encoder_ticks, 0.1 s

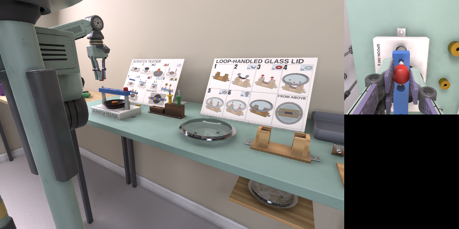R joints -74 112 72 80 70 110 90, 683 257 187, 0 -1 -100, 97 -24 0, 20. Torso joints 613. Base. Camera -67 -413 274, 89 33 -31, 34 -94 -2
1210,3322,2865,2964,2840,3301,3072,20,613,0,0,2048

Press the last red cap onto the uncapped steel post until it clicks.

1208,3318,2867,2971,2842,3297,3069,9,613,0,0,2048
